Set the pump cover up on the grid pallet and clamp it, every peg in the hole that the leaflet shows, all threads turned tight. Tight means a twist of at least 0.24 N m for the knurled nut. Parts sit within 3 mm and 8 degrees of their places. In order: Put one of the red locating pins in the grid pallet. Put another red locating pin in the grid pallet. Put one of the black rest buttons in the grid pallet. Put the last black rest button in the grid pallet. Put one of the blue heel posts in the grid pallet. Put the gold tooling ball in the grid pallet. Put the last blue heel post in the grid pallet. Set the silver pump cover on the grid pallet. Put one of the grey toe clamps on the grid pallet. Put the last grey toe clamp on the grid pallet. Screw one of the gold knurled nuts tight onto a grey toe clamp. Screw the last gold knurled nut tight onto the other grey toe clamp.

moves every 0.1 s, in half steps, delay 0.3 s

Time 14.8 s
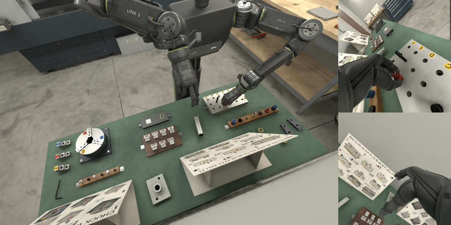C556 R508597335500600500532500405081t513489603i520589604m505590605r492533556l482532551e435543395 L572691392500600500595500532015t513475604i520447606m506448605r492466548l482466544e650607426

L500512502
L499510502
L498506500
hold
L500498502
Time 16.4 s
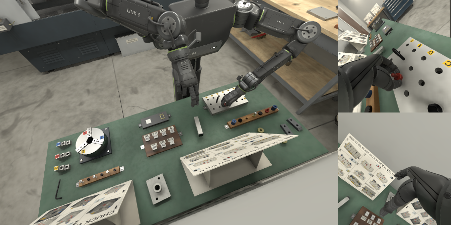C556 R508597335500600500532500405081t513489603i520589604m505590605r492533556l482532551e435543395 L572694392500600500595500532016t513476605i521447606m505447605r492465548l482465543e650609426

L508450500500494500500t500506500i500494500m500493500r500500502l501500501
L535438493500482500500t500505500r500501503l501501502e527468551
L567440486500470500500t500503500r500500506l500501504e534472580
L596456480500462500500
L610474477500458500500r500500502l500500502
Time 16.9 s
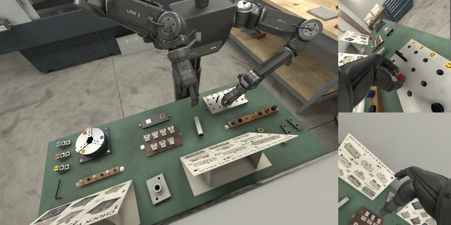C556 R508597335500600500532500405081t513489603i520589604m505590605r492533556l482532551e435543395 L573690392500600500595500532024t513480605i520443606m506443605r492466548l482466544e651606427

L617488473500456500500r500500502l501500502
L618494471500456500500
L618498471502456500500
L621502472500456498500l500500501
L621506472500456498500
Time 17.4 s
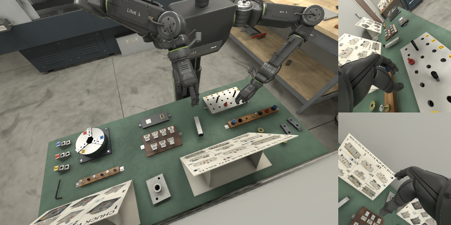C556 R508597336500600500532500405081t513489603i520589604m505590605r492533556l482532551e434543395 L592681388500600500582500557031t513483605i520439606m506439605r492466554l482467548e657601446

L617516473500458498500
L607534476500458498500
L588550480500462498500
L555558489500474500500
L524554496
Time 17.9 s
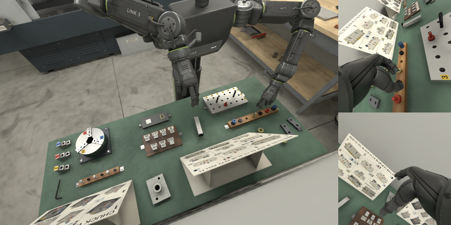C556 R508597336500600500532500405081t513489603i520589604m505590605r492533556l482532551e435543395 L618682381500600500560500580031t513483605i520439606m506439605r492466555l482468550e658600457

L504544501500496498500
L499532502
hold
hold
hold
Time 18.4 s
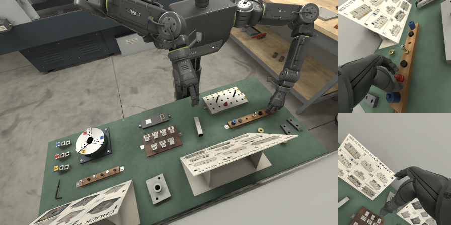C556 R508597335500600500532500405081t513489603i520589604m505590605r492533556l482532551e435543395 L630693379499600500545500590031t513483605i520439606m506439605r492466555l482467550e658603455

hold
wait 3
L496500501
hold
hold
hold
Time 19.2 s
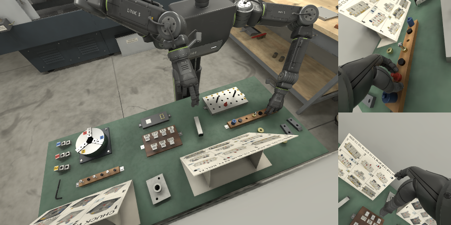C556 R508597335500600500532500405081t513489603i520589604m505590605r492533556l482532551e435543395 L630696379500600500544500590031t513483605i520439606m506439605r492466555l482467550e658604453

L500500500t500495500i500506500m500504500
Lt500494500i500507500m500505500
L500500500t500494500i500507500m500505500
Lt500495500i500508499m500506500
Lt500495500i500508499m500506500
Lt500499499i500504499m500501499
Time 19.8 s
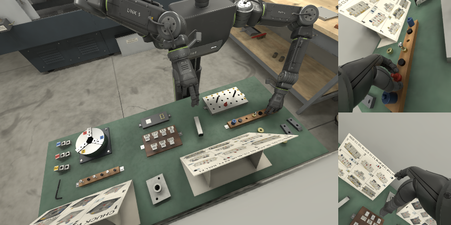C556 R508597335500600500532500405081t513489603i520589604m505590605r492533556l482532551e435543395 L630696378500600500544500590024t513479605i520443606m506442605r492466555l482467550e658604453

Lt500494498m499502499
Lt501489497i499504499m499504498r499500498l500500498
Lt501486496i498506498m499505498
L500498502m500505498r500500497l501500498
L500488502i498507498m500506498l501499498
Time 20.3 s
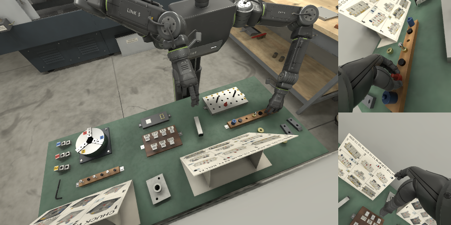C556 R508597335500600500532500405081t513489603i520589604m505590605r492533556l482532551e435543395 L630696378500600500544500590017t513477605i521448606m506446605r492466555l482467550e658604453

L500474500r500500498
L498458500r500500498l500500498
L497446503500504500500
L488426511500522500500r500500498l500500498
L474408519500544500500
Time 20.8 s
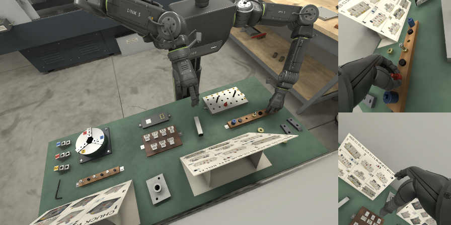C556 R508597335500600500532500405081t513489603i520589604m505590605r492533556l482532551e435543395 L630694378500600500544500590015t513475604i520448606m505446605r492466552l483467547e658604454

L448408533500560500500
L425420547500568502500r500499498l500499499
L410442559500568502500
L403460567500568502500
L398476570500568502500
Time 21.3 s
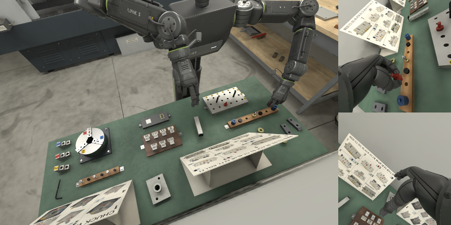C556 R508597336500600500532500405081t513489603i520589604m505590605r492533556l482532551e435543395 L625677382501600500565500576015t513475604i520448606m505447605r492466549l482467544e658599462

L396486571502568501500
L394496571502568501500r499499499l500499499
L394504571502568500500e502500448
L396512571500568500500
L398520570500570502500
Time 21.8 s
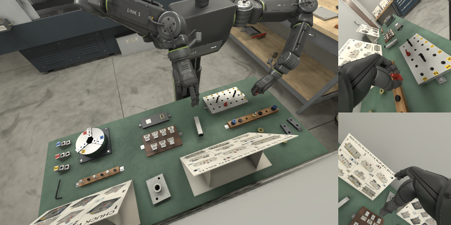C556 R508597336500600500532500405081t513489603i520589604m505590605r492533556l482532551e435543395 L604670396501600500594500534015t513475604i520448606m505447605r492466548l482466544e658599462

L403536567500568502500
L411554563502568501500
L431572548500562502500
L455580534500554502500
L478570518500534500500e473538439
